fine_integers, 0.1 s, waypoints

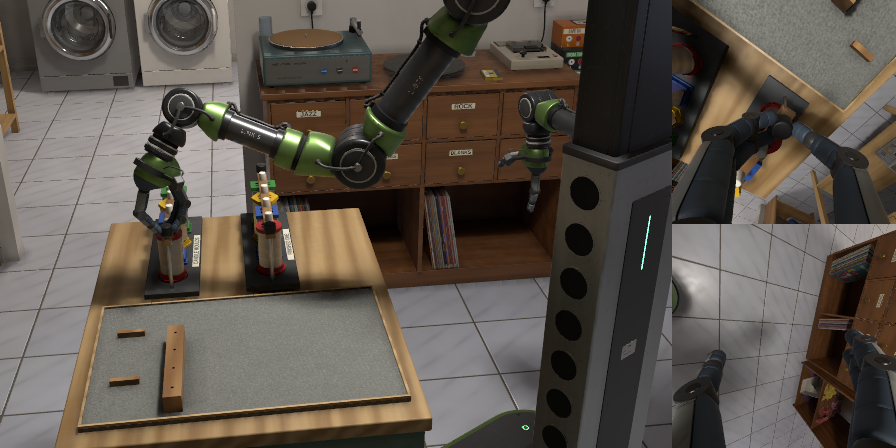R 384 -302 820, 50 -14 -86, 83 -22 51, 126, tips 0 -75 146, 12 74 147, -12 74 147. L 448 672 978, 0 -3 -100, 2 100 -3, 14, tips 0 16 145, 12 -15 146, -12 -15 146. Base. Camera -963 1337 1717, 71 -55 -44, -62 -79 -1
38406,-30248,82023,21217,16311,4482,12610,0,-7486,14559,1151,7371,14671,-1151,7371,14671,44847,67181,97785,342,31403,-486,1430,0,1616,14500,1151,-1508,14597,-1152,-1540,14619,0,0,0

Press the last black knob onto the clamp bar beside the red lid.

38379,-30309,82019,21213,16350,4493,12610,0,-7483,14560,1152,7360,14675,-1152,7360,14675,44860,67197,97089,341,31432,-398,87,0,320,14030,1152,-385,14243,-1152,-407,14241,11,21,1
